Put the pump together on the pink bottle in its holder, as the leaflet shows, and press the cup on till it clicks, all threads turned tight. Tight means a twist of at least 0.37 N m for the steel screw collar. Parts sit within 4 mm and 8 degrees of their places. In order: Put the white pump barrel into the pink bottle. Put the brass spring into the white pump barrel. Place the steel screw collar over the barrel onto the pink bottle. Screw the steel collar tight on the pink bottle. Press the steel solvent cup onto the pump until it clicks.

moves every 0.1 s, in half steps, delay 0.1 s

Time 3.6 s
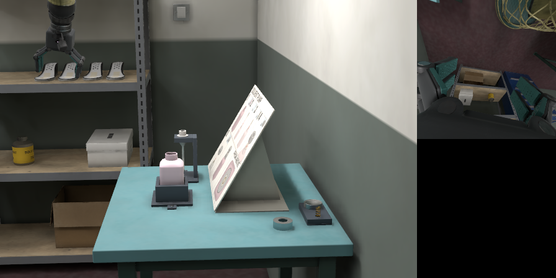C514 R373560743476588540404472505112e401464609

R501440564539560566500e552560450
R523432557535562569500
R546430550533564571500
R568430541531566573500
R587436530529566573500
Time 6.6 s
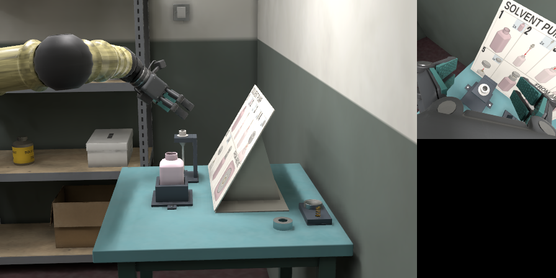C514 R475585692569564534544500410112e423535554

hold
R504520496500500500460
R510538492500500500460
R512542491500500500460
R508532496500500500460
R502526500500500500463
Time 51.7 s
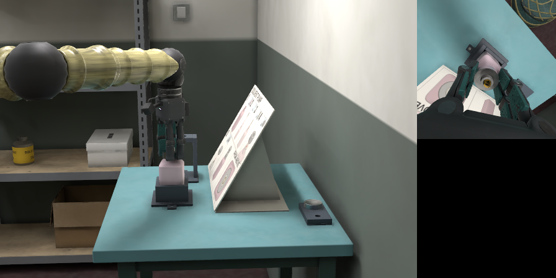C514 R470604642500600500476500597044e413537537

R498500502498600500500e500498500
R498500502500602502500
R498500500500600502500
R498498500500600500500
R498498500498600500500e500494502
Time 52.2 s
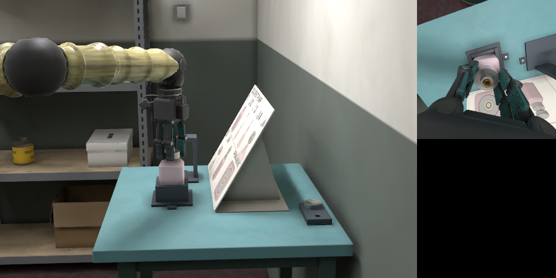C514 R470604642501600500566499575044e413535537

R498500502500600502500
R500500500500602502500
R498498500500602502500e500494502
R498498502498600500500
R498500502498600502500
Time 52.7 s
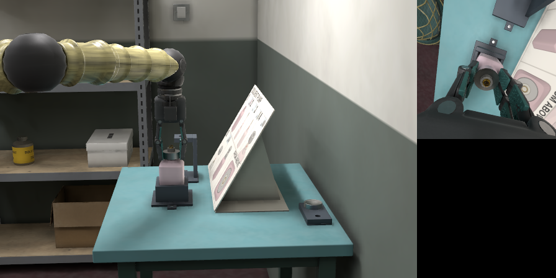C514 R470605642501600500599499488044e413533537

R498498502500600502500e500498500
R498500500500600502500
R498500500500602502500
R498498502500600500500
R498498502500598500500e500494502
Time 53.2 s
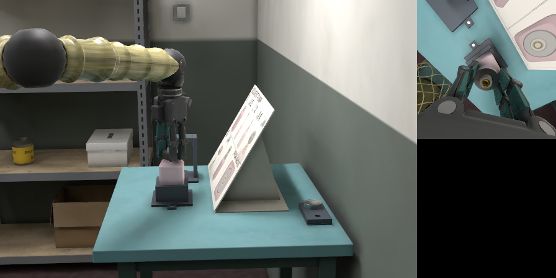C514 R470605642501600500546500411044e413530538

R498498502500578502500
R498498502500556502500
R498498502500548500500
R498498502500546500500
R498498500500544500500
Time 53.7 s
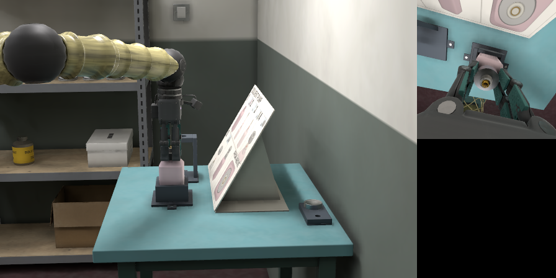C514 R470605642500600500489500401044e413529538

R498498500500544500500e500502500
R500498500500546500500
R500500500500544502500
R498500502500544500500
R498498502500546500500
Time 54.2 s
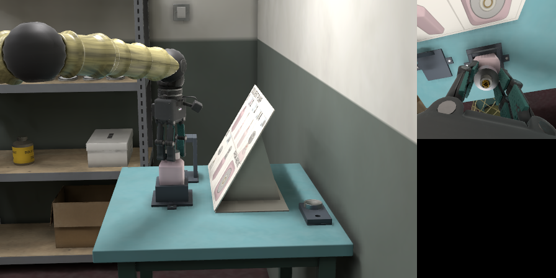C514 R470605642500600500449500414044e413528538

R498498500500546500500
R500498500500544500500
R498498502500544500500e500500500
R498498502500546500500
R498498500500548500500
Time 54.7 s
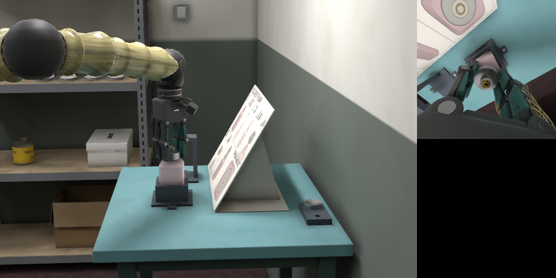C514 R470605642500600500418500443043e413527539

R498498500500544500500
R498498500500534500500
R498498500500496500504
hold
hold
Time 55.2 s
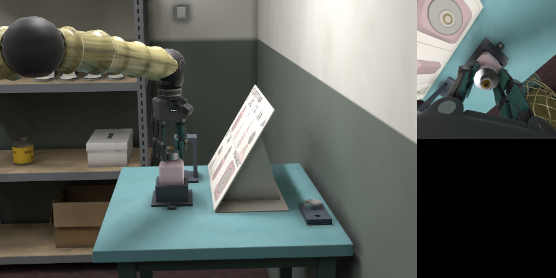C514 R470605642501600500410501455043e412526539

R500500502
hold
hold
R500498500500500500517
hold
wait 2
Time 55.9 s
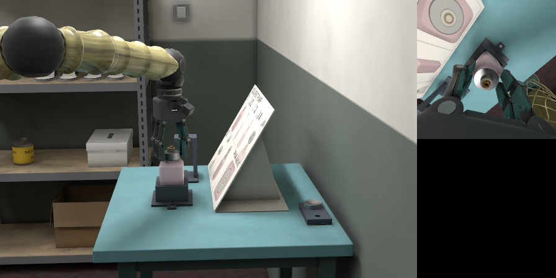C514 R470605642500600500410501455060e413526539

R498500502500492500500
R498500502500458500500
R500500500500420500500
R500500500500404500500e500514494
R498498500500402498500
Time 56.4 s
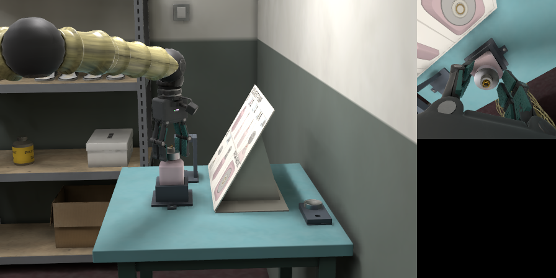C514 R470605642500600500436500423060e413528538

R500498502500402498500
R500500502500400500500
R500486500500420500500e500506498
R500458496500460500500e494494492
R499440480500488496503e481484479
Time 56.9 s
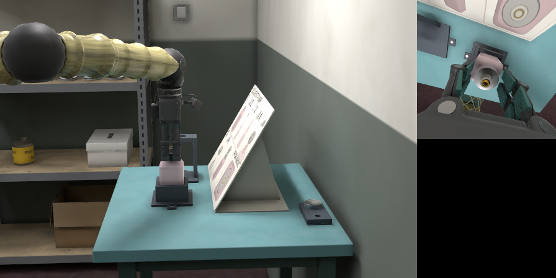C514 R470602642500600500513500401060e412528537

R502440448502496490500
R502450418503496486500
R504460404503494486500
R512468403503494484500
R522472407501494484500
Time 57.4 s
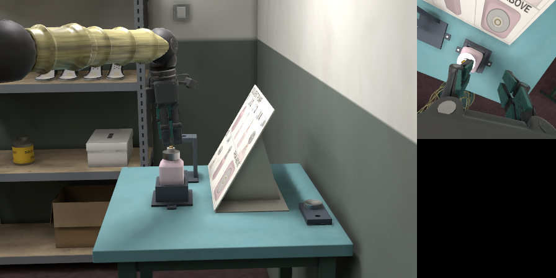C514 R472589623512599503519501402063e397528519

R536474412501492484503
R554478418503492482500e458522458
R571486429505492480504e471524469
R584490440505492480500e483516483
R590492452505492482500e496512494
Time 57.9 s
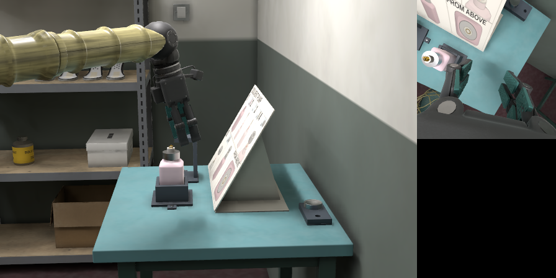C514 R486583600528596509527501404068e387533508

R594496462505494482500
R599498466505494482500
R599500472505492482500
R599504478505492480503
R603510485505494480500
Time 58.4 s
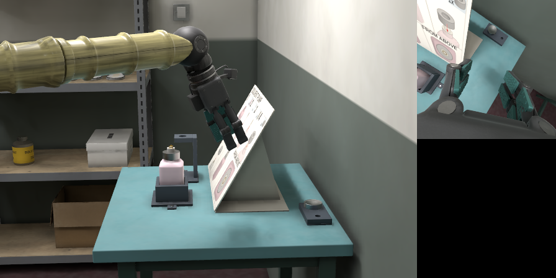C514 R513582589542589516534501406068e391535512

R602518496507494480500
R601530510507492478500
R595540522507492478500e542534536
R584548538509492480500e544536540
R572560551509492482500e542534542
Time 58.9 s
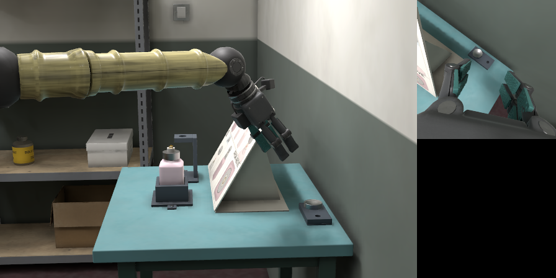C514 R540590590555579526541501409071e402541522

R563562561509494482500e542534544
R555566566509494480500e536542540
R551568568509492480500
R545568562509492482500
R539564556507494486500
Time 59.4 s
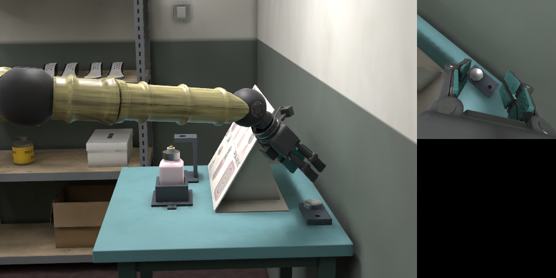C514 R556608606565567536548500412071e413552534

R526554543504496492500
R515542529502498494500
R507528516
R500512510
hold
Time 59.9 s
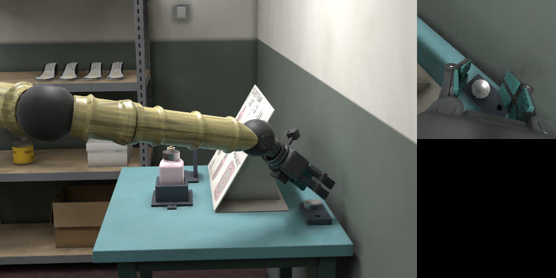C514 R562620613568562540551500414071e417558540

hold
hold
hold
R498514500502500500490
R496526498502500500487
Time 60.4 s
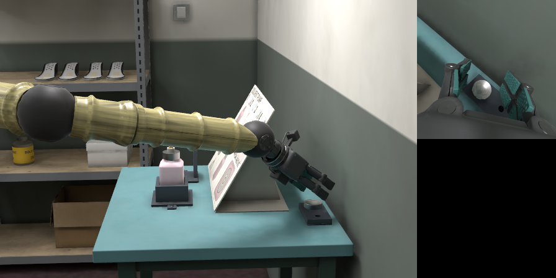C514 R562621614568561540551500414071e417559540

R496528498
R498520500
R498512502
hold
hold
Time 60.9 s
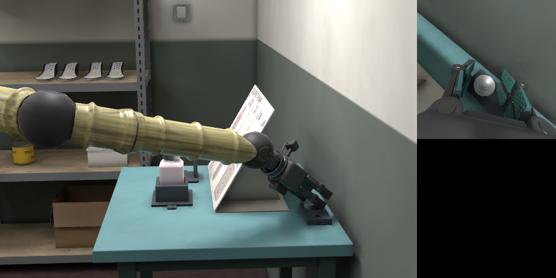C514 R561626613568561540551500414058e417561540

R500498500500502500476
hold
R498498502
hold
hold
hold
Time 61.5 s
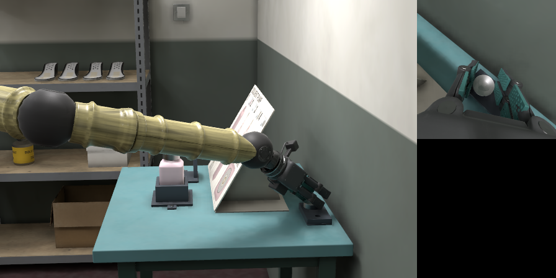C514 R561626613568561540550501413044e417561540

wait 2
R500488502
R498474500
R488454493
R475440481
R458432466
R444428454500502500500
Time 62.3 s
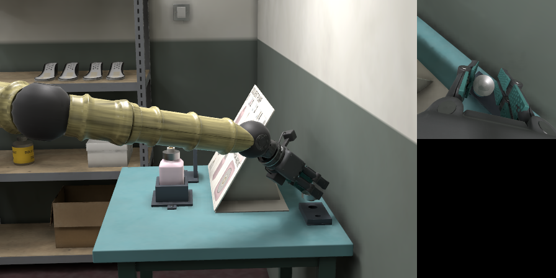C514 R558616610569561539549500413044e412554532

R438428449
R438428451500502502500e441480433
R434430455500502502500
R428432463500502502500
R419436483500502500500
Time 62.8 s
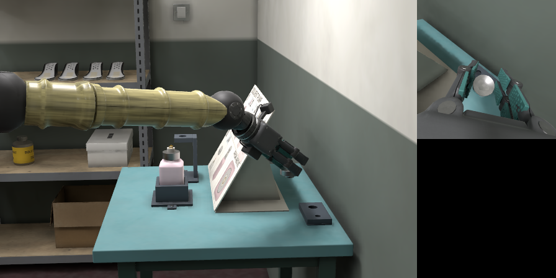C514 R541596596570561537547500412044e395547514

R410444506500502500500
R409460532500504502500
R412476554
R419490570498502502500
R425498579498502500500
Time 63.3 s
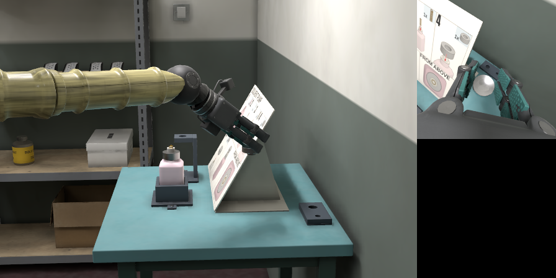C514 R517585602571561535544500410044e384544505

R428502585500502500500e506504504
R430504587e517506513
R432506585500502502500
R432506585
R432506585500502500500
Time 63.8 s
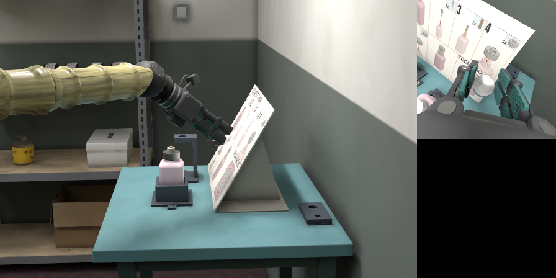C514 R497586625572562533542500409044e388543508

R434506583500502500500
R439506575500502500500
R449504564500502500500e531504527
R460502548
R471502533
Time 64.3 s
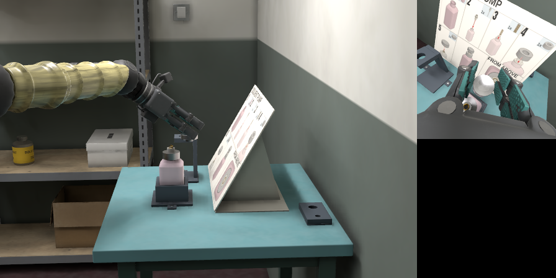C514 R481588645573561531540500408044e397543515

R487500517
R496500506
hold
hold
hold
hold
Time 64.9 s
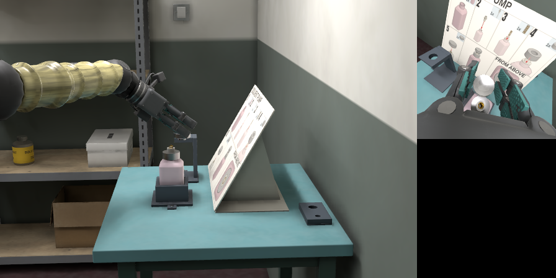C514 R478588648572561531540500408044e398543517

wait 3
R486500493
R473502483
R469502479
R473504481
R481508489
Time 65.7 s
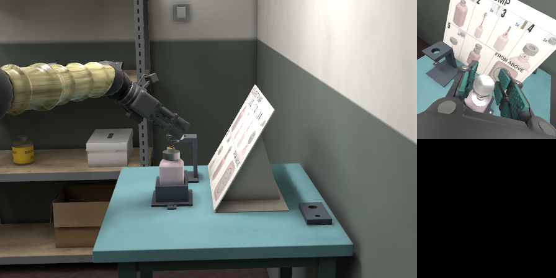C514 R472589644573561531540500408044e393544512

R488510495
R494506498
hold
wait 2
R500502500
R500506500
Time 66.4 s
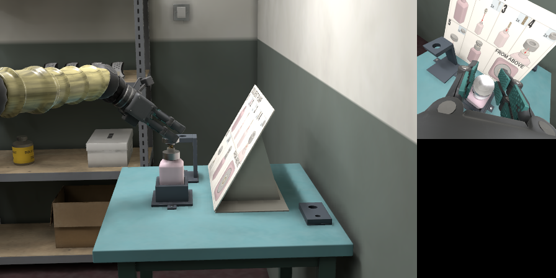C514 R471590643573561531540500408044e392544511

R498508500
R498508502
R500508502
R500508500
R500500500
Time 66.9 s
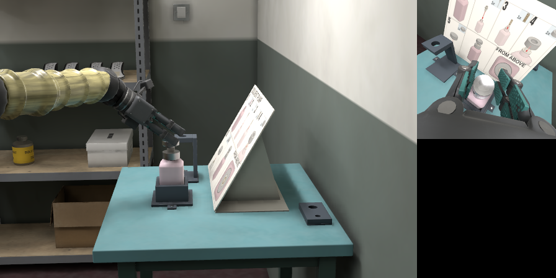C514 R471592643573561531540500408044e392545511

hold
R500500502
hold
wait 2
R500504500
R500510500
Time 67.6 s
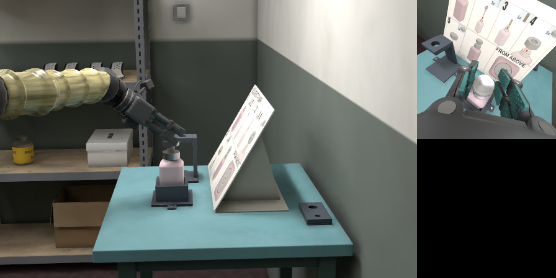C514 R471592643573561531540500408044e392545511

R500514500
R500518502
R500524502
R500526500
R500526502
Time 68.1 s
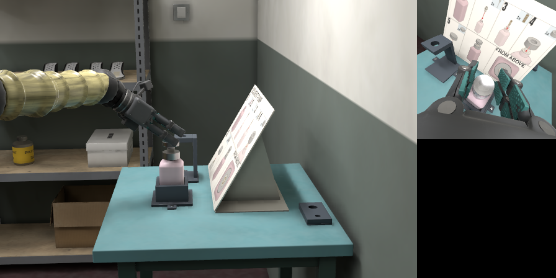C514 R471592643574560532540500408044e392545511

hold
hold
R500512502
R500500502498500506520
R500498502
R500498502500500502500
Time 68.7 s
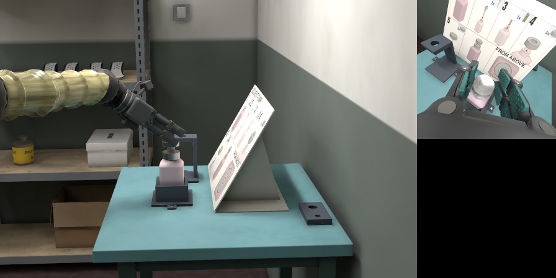C514 R471593643572562531540500408052e392545511

hold
R498494500
R492472496
R482446493500500500510
R466430489
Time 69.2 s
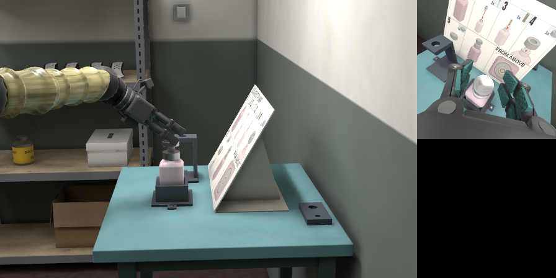C514 R470588642572562531539500408064e390543510

R455424484500500500516
R457430482
R461440484500500500503
R472458489
R482472493e490502494
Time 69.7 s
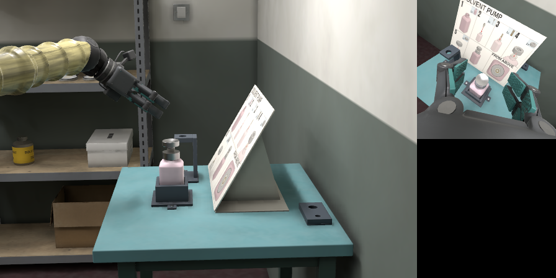C514 R459570637572561532540500408085e382538504

R490486498e498506500
hold
hold
hold
hold
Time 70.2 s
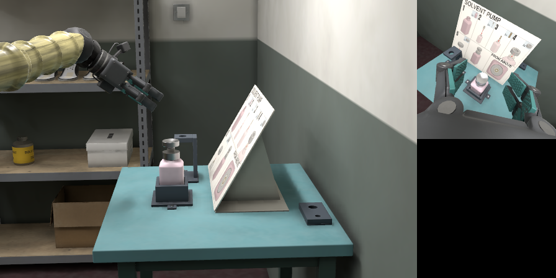C514 R457567637572562531540500408085e382538504

hold
hold
hold
hold
hold
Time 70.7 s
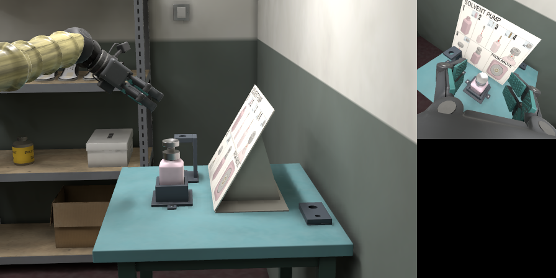C514 R457567637572562531540500408085e382538504

done
